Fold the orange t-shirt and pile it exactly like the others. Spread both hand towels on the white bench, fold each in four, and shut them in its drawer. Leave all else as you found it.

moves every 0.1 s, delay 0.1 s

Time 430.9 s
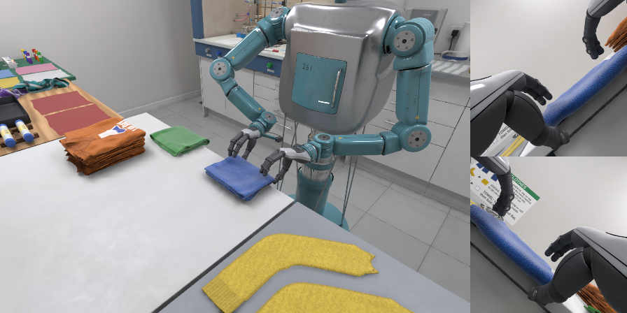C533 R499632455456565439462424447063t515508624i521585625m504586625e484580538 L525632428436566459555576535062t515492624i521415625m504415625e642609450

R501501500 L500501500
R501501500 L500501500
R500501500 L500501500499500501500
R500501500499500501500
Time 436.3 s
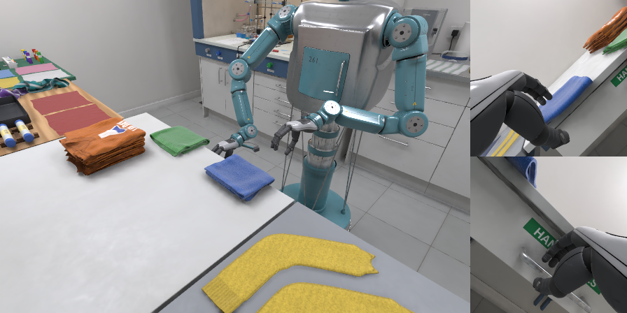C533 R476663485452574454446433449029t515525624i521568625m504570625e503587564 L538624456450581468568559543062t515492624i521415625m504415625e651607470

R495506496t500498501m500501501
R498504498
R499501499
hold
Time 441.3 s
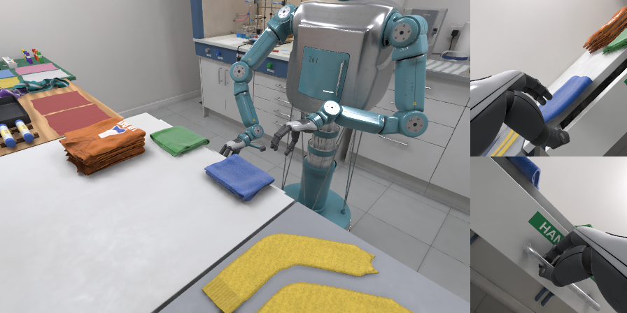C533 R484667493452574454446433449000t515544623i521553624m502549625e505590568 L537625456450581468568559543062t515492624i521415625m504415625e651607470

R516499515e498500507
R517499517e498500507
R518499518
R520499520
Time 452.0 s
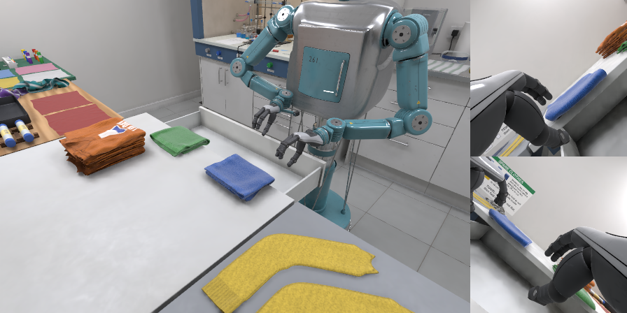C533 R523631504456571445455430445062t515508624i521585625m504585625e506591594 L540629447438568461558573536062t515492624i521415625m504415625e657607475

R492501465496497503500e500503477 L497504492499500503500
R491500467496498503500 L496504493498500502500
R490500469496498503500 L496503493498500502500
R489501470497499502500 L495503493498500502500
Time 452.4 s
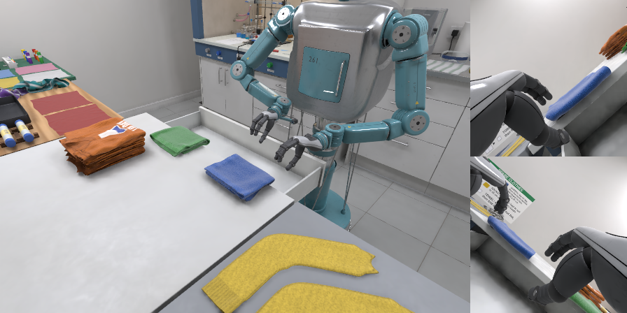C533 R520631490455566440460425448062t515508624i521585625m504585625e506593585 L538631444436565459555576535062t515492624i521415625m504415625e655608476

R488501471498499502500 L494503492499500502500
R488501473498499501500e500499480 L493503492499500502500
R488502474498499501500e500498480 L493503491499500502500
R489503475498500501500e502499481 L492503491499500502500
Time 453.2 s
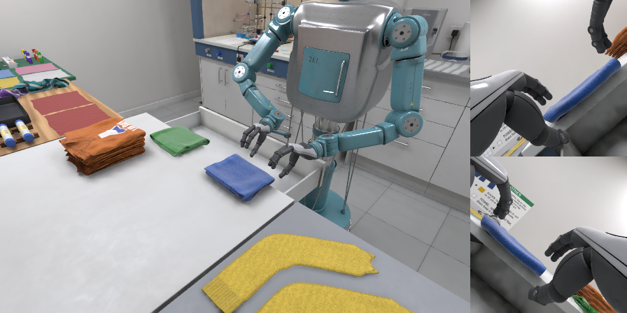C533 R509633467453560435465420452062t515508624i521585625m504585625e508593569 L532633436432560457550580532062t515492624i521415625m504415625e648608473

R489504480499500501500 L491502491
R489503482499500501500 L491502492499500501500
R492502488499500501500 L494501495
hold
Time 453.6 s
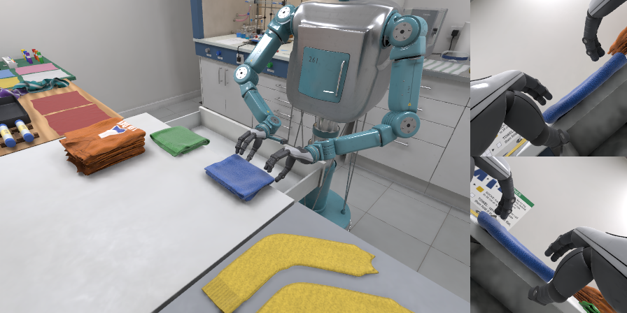C533 R505634459452558434466419453062t515508624i521585625m504585625e510593563 L528634433431558457549582531062t515492624i521415625m504415625e643608470

hold
L501500500
hold
hold
R498500498 L498501498
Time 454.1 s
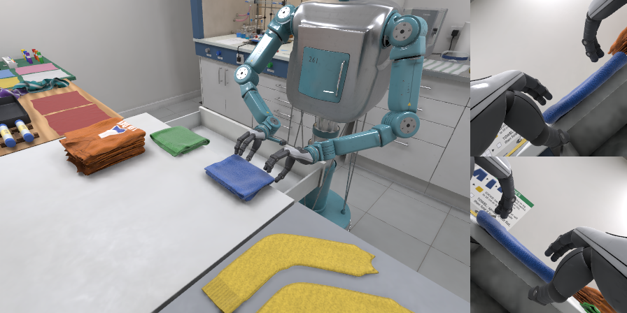C533 R504634459452558434466418453062t515508624i521585625m504585625e510593561 L528634433431558457549582531062t515492624i521415625m504415625e643608470

R495500495 L495500495
R492499492e498495492 L492500492
R490499490 L490499491
R488499489 L489499490
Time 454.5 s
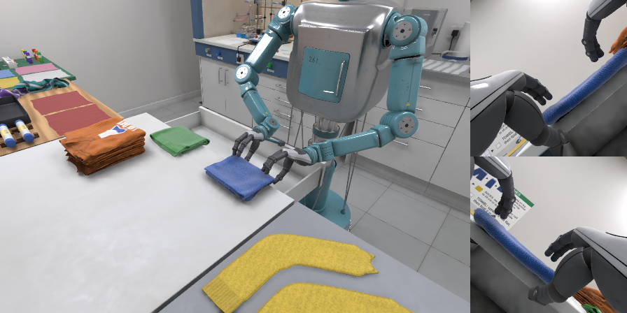C533 R502634456452557434466418453062t515508624i521585625m504585625e510592560 L526634430431558457549582531062t515492624i521415625m504415625e641607468

R489500490 L490499490
R491500491 L492500492
R493499493 L494499494
L496499497
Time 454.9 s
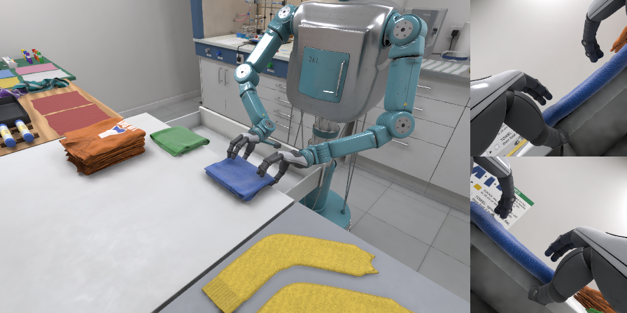C533 R498634452452558434466418453062t515508624i521585625m504585625e510591556 L522634427431558457549582531062t515492624i521415625m504415625e636606466

hold
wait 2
Rt500506500i500494500m500495500 Lt500495500i500505500m500505500
R500499501 L501499500
R501498501t500506500m500495500 L501498501t500495500i500505500m500505500
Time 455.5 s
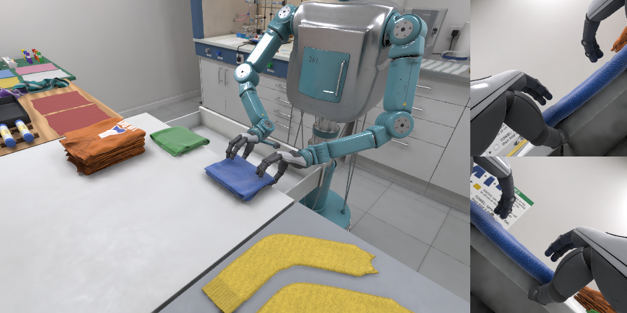C533 R497633452452557434466418453062t515508624i521585625m504585625e510590556 L521634426431558457549582531062t515492624i521415625m504415625e635606466

R501498501t500505500i500495500m500495500 L501498501t500496500i500505500m500505500
R500498501i500495500m500495500 L501498500t500496500i500505500m500505500
R500499501t500504500i500495500m500495500 L501499500t500496500i500505500m500505500
R500499501t500504500i500496500m500495500 L501499501t500496500i500505500m500505500
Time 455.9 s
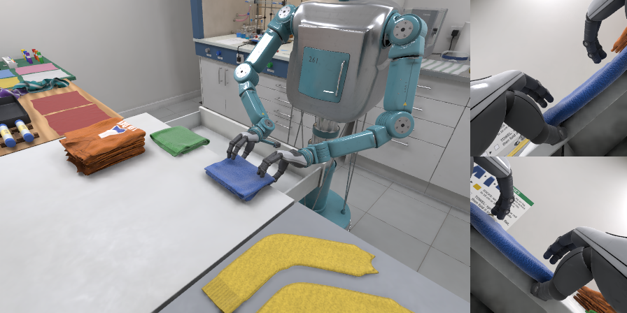C533 R497633452452558434466418453046t515516624i521576625m504577625e510590556 L522633426431558457549582531048t515485624i521423625m504422625e636606466

Rt500504500i500496500m500495500 L501499501t500496500i500505500m500505500
R500499501t500504500i500496500m500495500 Lt500496500i500505500m500505500
Rt500504500i500496500m500495500 L501500500t500496500i500505500m500505500
R501499500t500504500i500496500m500495500 Lt500496500i500505500m500505500
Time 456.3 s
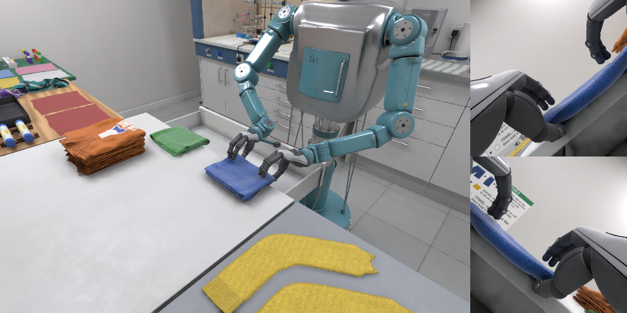C533 R497632453452558434466418453036t515520624i521571625m505571625e510590557 L522632426431558457549582531037t515481624i521429625m504428625e636606466

Rt500504500i500496500m500495500 Lt500495500i500505500m500505500
R501500501t500504500i500496500m500495500 Lt500495500i500506500m500505500
Rt500505500i500496500m500495500 L501500500t500495500i500506500m500505500
Rt500505500i500496500m500495500 Lt500495500i500506500m500505500
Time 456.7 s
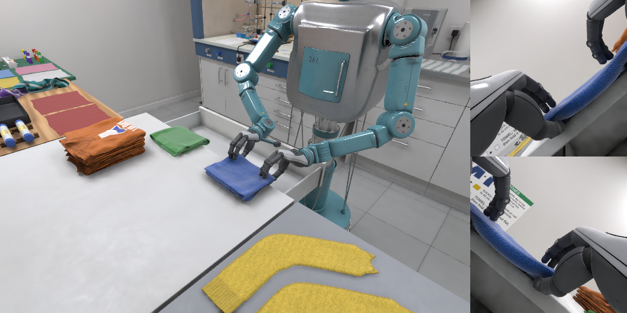C533 R498632453452558434466418453026t515525624i521566625m505565625e510590557 L522632426431558457549582531026t516476625i521435626m504434625e636606466

Rt500505500i500496500m500495500 Lt500495500i500506500m500505500
Rt500505500i500496500m500495500 Lt499495500i500506500m500505500
R500501501t500505500i500496500m500495500 L501501500t499495500i500506500m500505500
Rt500505500i500496500m500495500 L501502500t500494500i500507500m500505500
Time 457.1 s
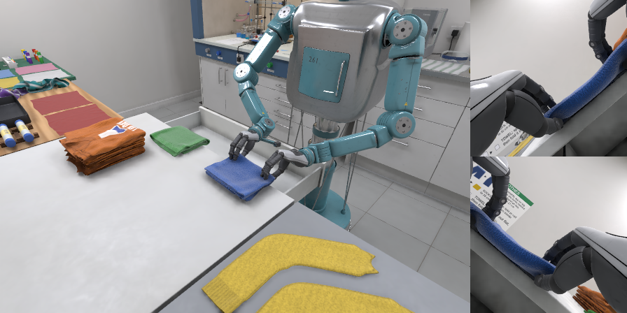C533 R498632453452558434466418453017t515529624i521562625m505560625e510590557 L522632426431558457549582531016t516471625i521441626m504440625e637606466

R499502501t500505500i500495500m500494500 Lt500494500i500507500m500506500
Rt500506500i500495500m500493499 L500501500t500493499i500509498m500506499
R500502500t500507500i500494500m500492499 L500502500t500496499m500507499
Rt500503499i500493499m500492498 Li500505499m500508499
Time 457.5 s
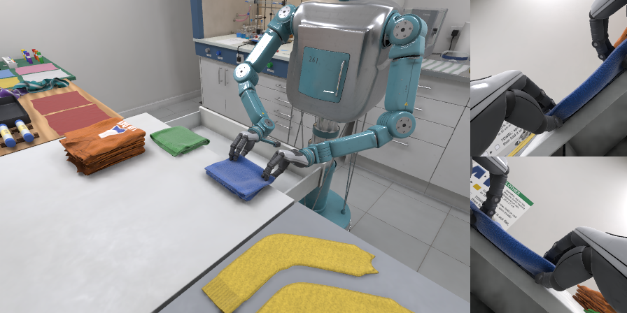C533 R498633453452557434466418453010t515532625i522559626m505556627e510591557 L523633427431558457549582531009t515469626i521446627m504444626e637606466

Ri499492499m500497498
Ri499492498 Lt500490498i499507498m501503498
Ri499492498 Lt501485496i499509497m501504497
Rt501510498i500496498m500495498 Lt501481495i498511496m501505496
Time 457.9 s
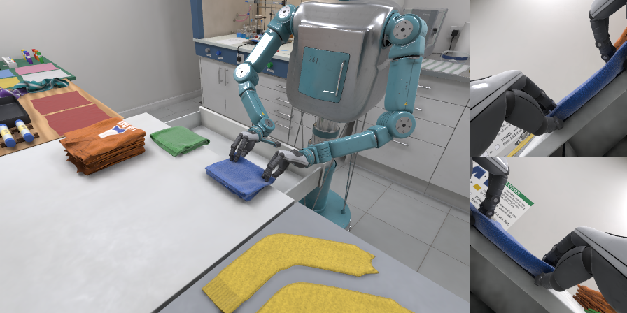C533 R498633453452557434466418453010t514529626i521554626m504555627e510591557 L523633427431557457549582531008t515471626i522449626m503447627e637606466

Rt502515497i499494498m500493498
R499497501501500499500t502518495i499491496m500492497 L501497500501500499500t501485496i499510496m500505497
R500489503504499497500 L501490502502500496500t501487497i499508497
R500483505506499496500t502517495 L501484504503500494500i499509497
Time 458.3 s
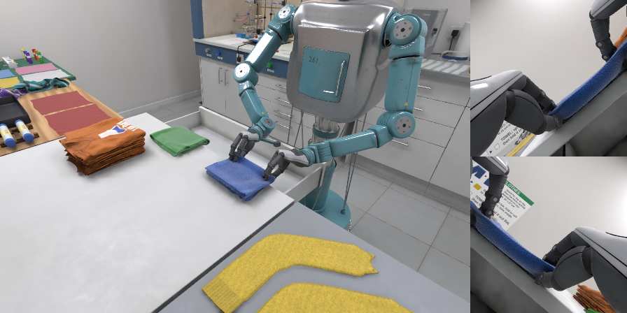C533 R498632453453559434466419452007t514532625i521554626m504554627e509590558 L523632427432559457550581532006t515469626i522449626m504447626e637606466

R500481506506499496500 L501480504504500494500t501485496
R500482506506499496500e484487508 L501480504504501494500t501487497i499507498
R500482505507499496500e484485507 L501482505504501493500t501488497m501504499
R500482506508500495500e485485507 L501482506504501492500t501487496
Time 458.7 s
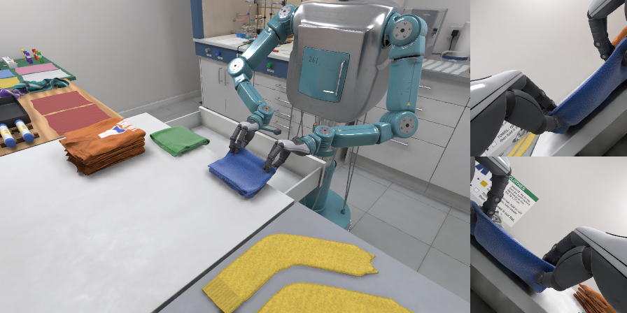C533 R498625456458567439462426445007t514532625i522553626m504554627e503586562 L523625429437567461557574536006t515469626i521449626m504447626e639607467

R501480508508500494500e485485506 L502481507505500491500t501486496i499508497m500504498
R501480509509500493500 L502480508506500490500t501484496i499509497
R501479510510500493500 L502480509507500489500t501483496m500504498
R501479510510500493500 L502480510507500488500t501482495i499509496
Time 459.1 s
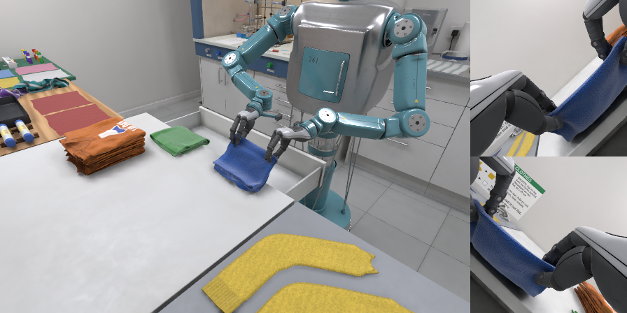C533 R499617459465578448455437436007t514532625i522553626m504553627e497580565 L524617433446577467566563541006t515470626i521450626m504448626e640601455

R502480511511500493500 L503480511507500488500m501504498
R502481512512500492500 L502482511507500488500t501482495
R501484512512500492500 L502484511507500487500
R501487513512500492500i499491497e490478500 L502487512508500487500i500511496
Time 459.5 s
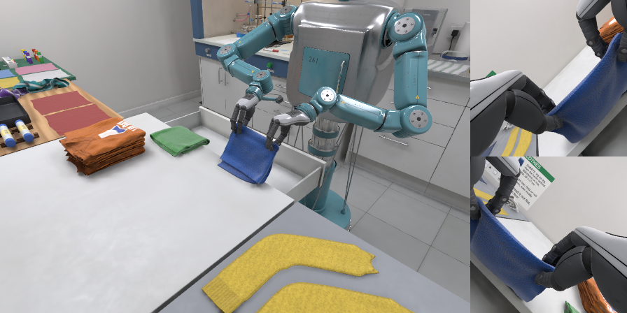C533 R501610465474589462450454427007t514531626i522553626m504553626e491572566 L526610438460588476575547546006t515469626i520449626m504448625e635595447

R501489514512500492500e491479499 L502489513508499487500
R502491514513500492500e492481499 L502490513508499487500
R501493513513500491500 L501492513508500487500
R498495510512501492500 L499494510507500487500
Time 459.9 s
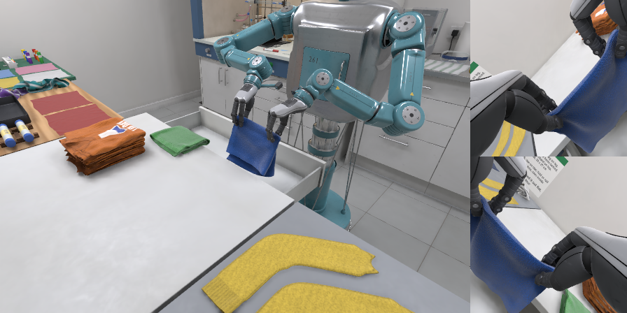C533 R502606471485596478446473420007t515531626i522552626m504552626e488564566 L527606444477596487582527550005t516470626i522450626m504448625e626592445

R496499508511501493500 L496499508506500488500
R493507505510500493500 L493507505506500490500
R491517504509500494500 L492517503506499491500
R490524502509500494500 L492524501505499491500
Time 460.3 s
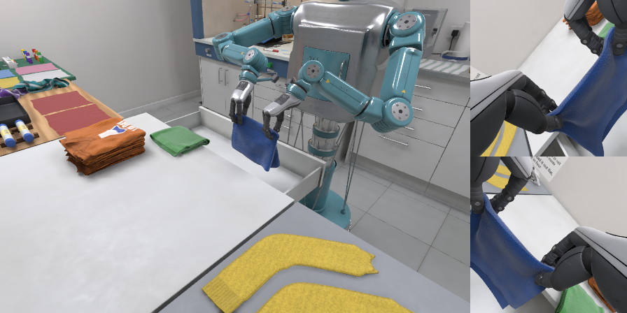C533 R501607475495600493444491418006t515530626i522552626m504552626e486560566 L526607448492600496585509551005t516470626i522450626m504448625e617589445

R491528501508501495500 L492527500505499492500
R492528499507501496500 L493527498504500493500
R494526498506500497500e504505493 L495525496503500494500
R495523497504500497500e504503492 L496522495502500496500
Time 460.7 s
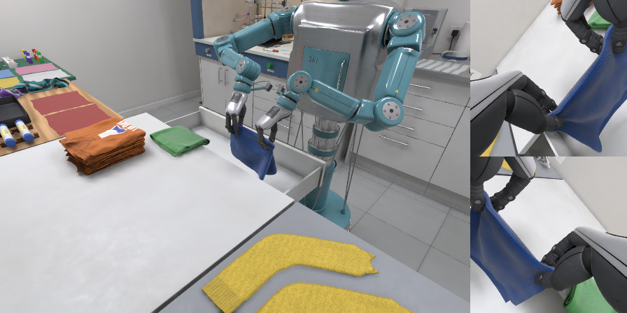C533 R498617475503600504443504418006t515530626i522552626m504552626e487562564 L523618449504600502586496551005t516470626i522450626m504448625e612589448

R495521496503500498500e504505493 L497521495502499497500
R495520496503500498500 L496520495502499497500
R494519496503501498500 L496519494501499497500
R494518495503501499500 L495517493501500497500
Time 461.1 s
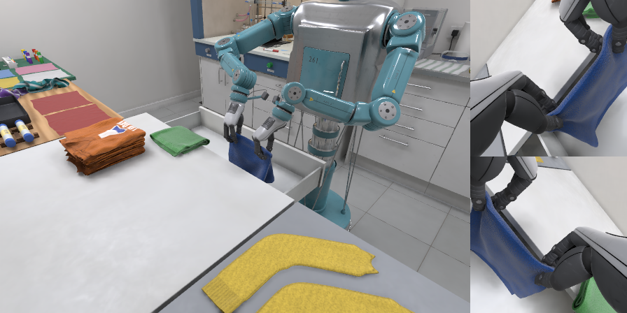C533 R497626474506599508444511418006t515530626i522552626m504552626e489564561 L521626448509599506585490552005t516470626i522450626m504448625e610590449

R494518495503500499500 L495518493501500497500
R494515496 L496514494
hold
hold
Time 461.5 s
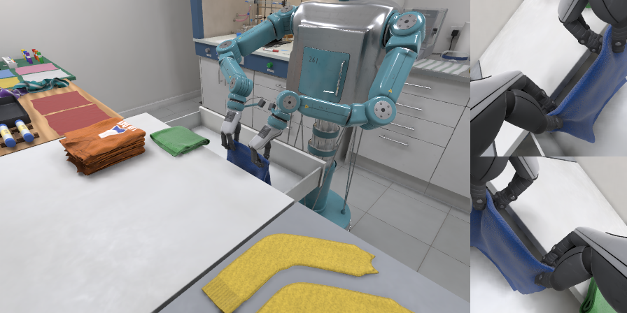C533 R495632472508599512444514418006t515530626i522552626m504552626e491566558 L519632446512599508585486551005t516470626i522450626m504448625e607589451

hold
L501502498
hold
hold
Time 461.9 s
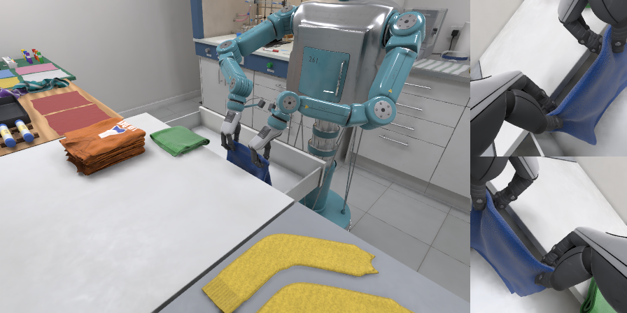C533 R495632472508599511444514418006t515530626i522552626m504552626e491566558 L519632446511599507585486551005t516470626i522450626m504448625e607589451

hold
hold
hold
hold
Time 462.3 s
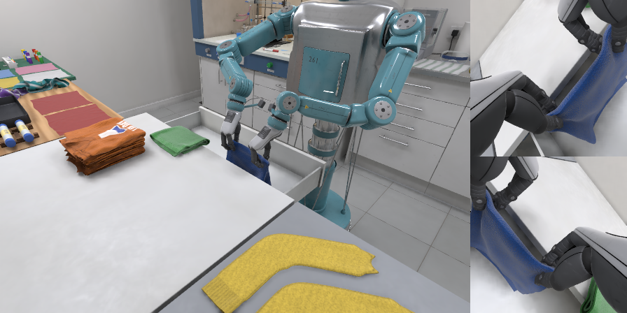C533 R495632472508599511444514418006t515530626i522552626m504552626e491566558 L519632446511599507585486551005t516470626i522450626m504448625e607589451

hold
hold
hold
hold
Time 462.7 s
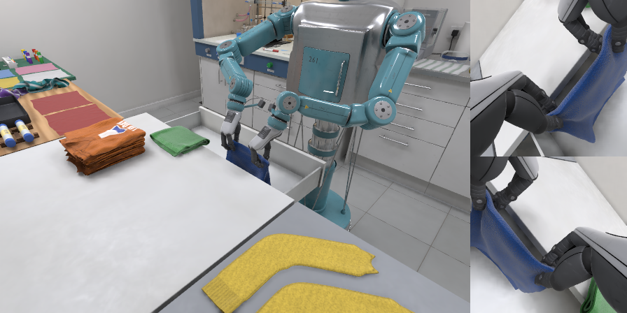C533 R495632472508599511444514418006t515530626i522552626m504552626e491566558 L519632446511599507585486551005t516470626i522450626m504448625e607589451

hold
hold
hold
hold
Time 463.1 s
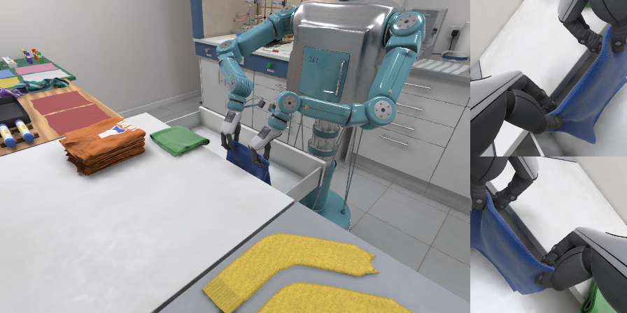C533 R495632472508599511444514418006t515530626i522552626m504552626e491566558 L519632446511599507585486551005t516470626i522450626m504448625e607589451

hold
hold
hold
hold
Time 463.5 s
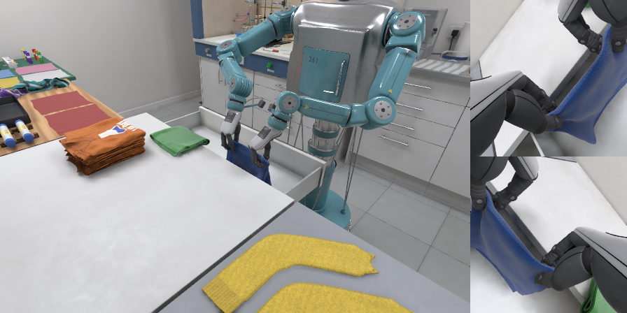C533 R495632472508599511444514418006t515530626i522552626m504552626e491566558 L519632446511599507585486551005t516470626i522450626m504448625e607589451

hold
hold
hold
hold
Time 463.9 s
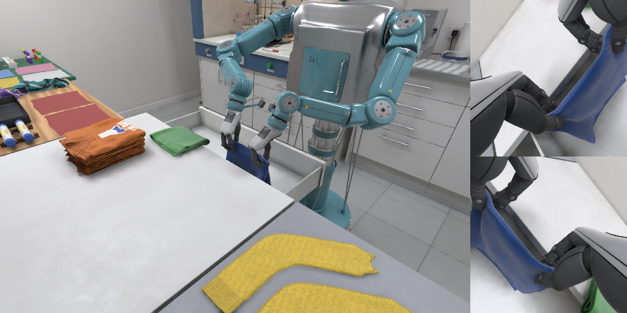C533 R495632472508599511444514418006t515530626i522552626m504552626e491566558 L519632446511599507585486551005t516470626i522450626m504448625e607589451

hold
hold
hold
hold
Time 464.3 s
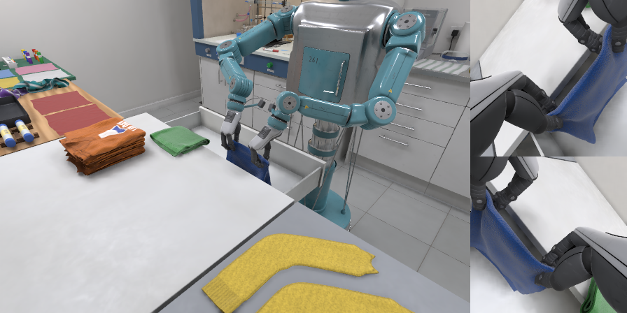C533 R495632472508599511444514418006t515530626i522552626m504552626e491566558 L519632446511599507585486551005t516470626i522450626m504448625e607589451

hold
R497506499498501502500 L499506497499500501500
R496511498496501503500 L498510496497500504500
R499513502495500504500 L502512499496499506500
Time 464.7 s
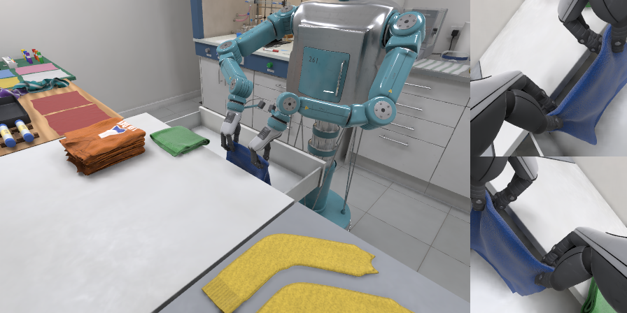C533 R494633472507599509444512418006t515530626i522552626m504552626e491567558 L519633445510599507585488551005t516470626i522450626m504448625e608590451

R504510506494500505500 L507510503495499507500
R512508513494500505500 L513508510495499507500
R516507517494500505500 L518506514495500506500e526512501
R516506518494501504500e499508518 L519505516496500505500e525510501
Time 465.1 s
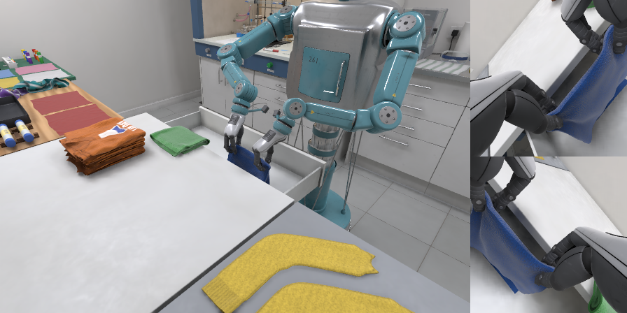C533 R497636475501600501444502417006t515531626i522552626m504552626e492571562 L522637448501600501585499552005t516469626i522450626m504448626e614594452

R515505515495501503500 L516505513497500504500
R512504512497500502500 L513504510498500503500
R508504509498500502500 L510503508499500502500
R504502505 L506502504
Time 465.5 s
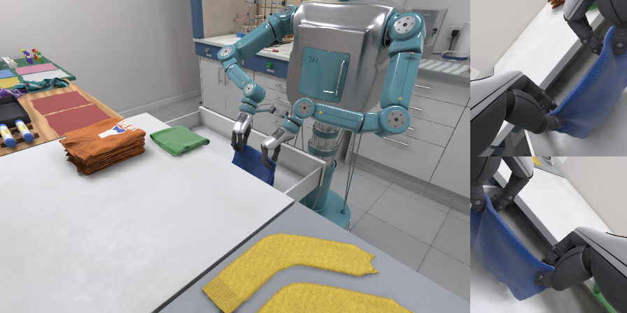C533 R503638480497600495443494418007t515531626i522552626m504552626e492574569 L528638454495600497585506552005t516469626i522449626m504448626e623598453

hold
L500501499
Lm500505498
hold
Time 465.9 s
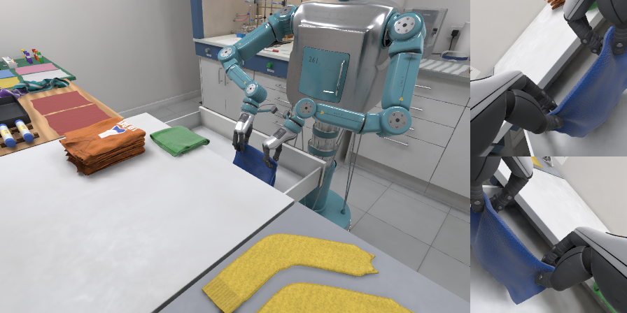C533 R504638481496600495443493418007t515531626i522552626m504552626e492575570 L529639454495600497585506552005t516469626i522449626m504448626e624598454

hold
hold
hold
hold
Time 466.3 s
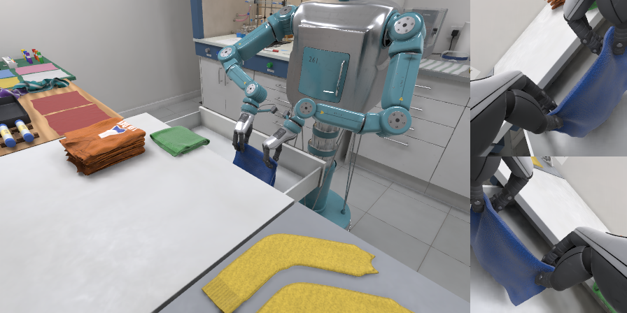C533 R504638481496600495443493418007t515531626i522552626m504552626e492575570 L529639454495600497585506552005t516469626i522449626m504448626e624598454

hold
hold
hold
hold
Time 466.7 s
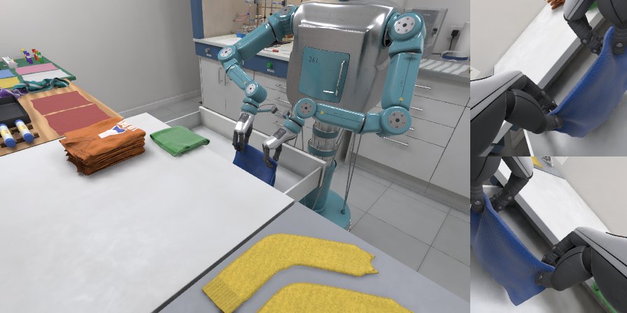C533 R504638481496600495443493418007t515531626i522552626m504552626e492575570 L529639454495600497585506552005t516469626i522449626m504448626e624598454

hold
hold
hold
hold
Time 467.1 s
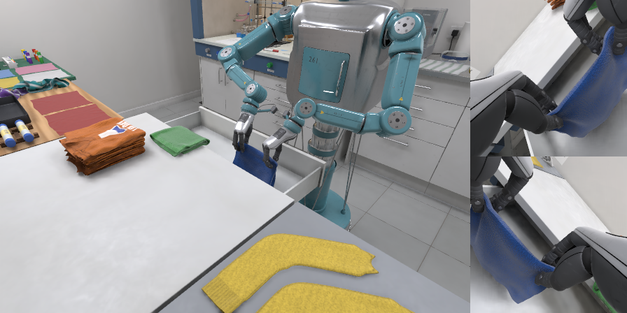C533 R504638481496600495443493418007t515531626i522552626m504552626e492575570 L529639454495600497585506552005t516469626i522449626m504448626e624598454

hold
hold
hold
hold
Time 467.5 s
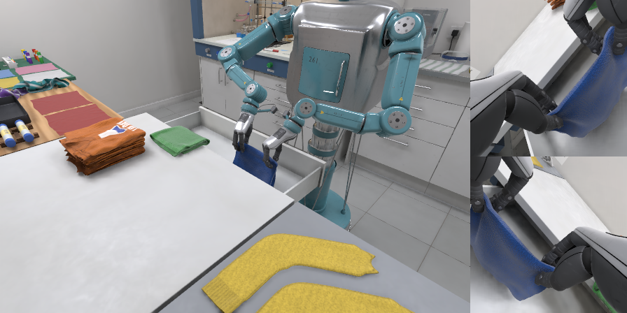C533 R504638481496600495443493418007t515531626i522552626m504552626e492575570 L529639454495600497585506552005t516469626i522449626m504448626e624598454

hold
hold
hold
hold
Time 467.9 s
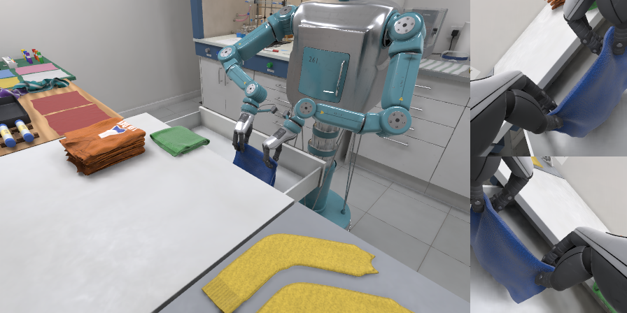C533 R504638481496600495443493418007t515531626i522552626m504552626e492575570 L529639454495600497585506552005t516469626i522449626m504448626e624598454

hold
R502503503 L503503502499500501500
R505506506499500501500 L507505505
R509508510 L511508508499499501500
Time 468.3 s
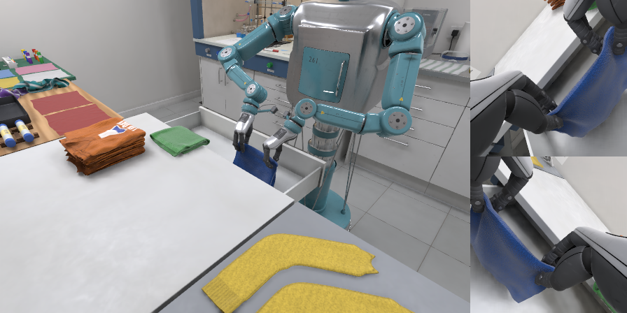C533 R505639481496600494443493418007t515531626i522552626m504552626e492575570 L530639455494600496585507551005t516469626i522449626m504448626e625599454

R511508512499500501500 L512508510
R513509513 L513509512
R513509513 L513508512
R511507511 L512507509
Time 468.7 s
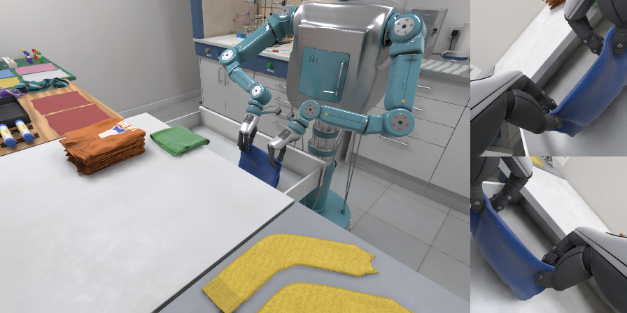C533 R510642486495600493443492418007t515531626i522552626m504552626e494578574 L534642460493600496585508552005t516469626i522449626m504448626e630601457

R508505508 L510505507
R504502505 L505502504
R501501502 L502501501
hold
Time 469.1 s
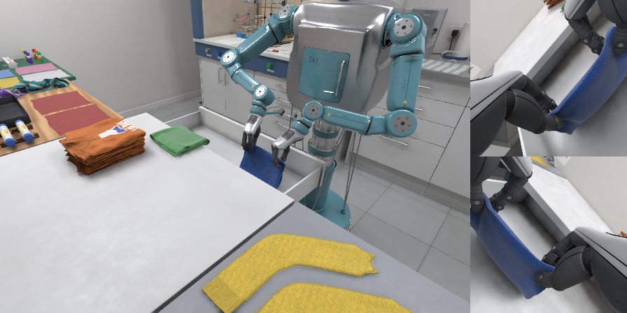C533 R513644489495600493444492418007t515531626i522552626m504552626e495580576 L538644462493600496585508552005t516469626i522449626m504448626e633602458

hold
L500500499
hold
R500501501 L501501500
R502504503 L503504502
R504507505 L504506503
R505508506501500499500e501501500 L505508504500500499500
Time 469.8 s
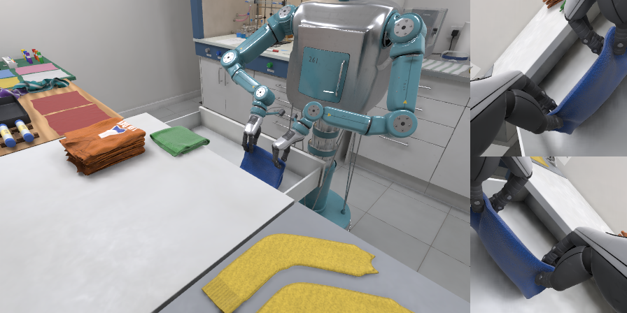C533 R513645490495600493443492418007t515531626i522552626m504552626e495581576 L538645463493600496585508552005t516469626i522449626m504448626e634603459

R505510506 L507510505
R506512506502500499500 L508512507501500499500
R507514508502500499500 L508514507501500498500
R507515508503500499500 L508516507502500497500
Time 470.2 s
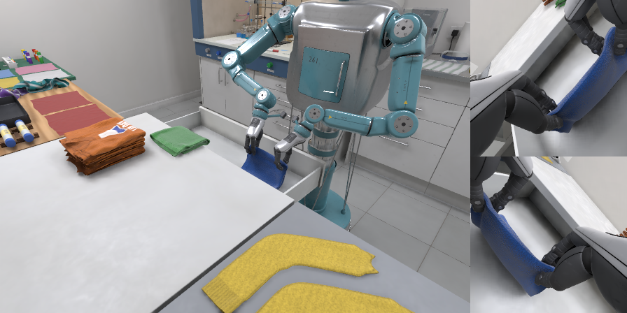C533 R516649492497600495443494418007t515531626i522552626m504552626e496582576 L541649466494600497585507552005t516469626i522449626m504448626e636604460

R507517508504500498500 L508518507502500496500
R507518507504500497500 L508518506503500495500e500500501
R506519506505500497500 L506518505503501495500
R505518505505500497500 L505517504503500495500
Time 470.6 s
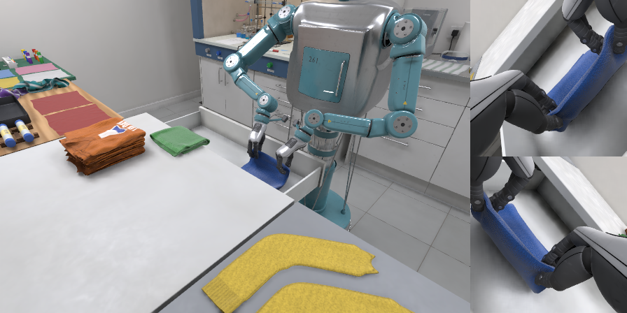C533 R520656496500600500443500418006t515531626i522552626m504552626e498585577 L545656469500600500585500552005t516469626i522449626m504448626e637605462

R504516505504500497500 L504516503502500496500
R503514504503500498500 L504514502502500497500
R502512503503500498500e501501495 L503512502501500497500
R501510502 L503510501501500497500
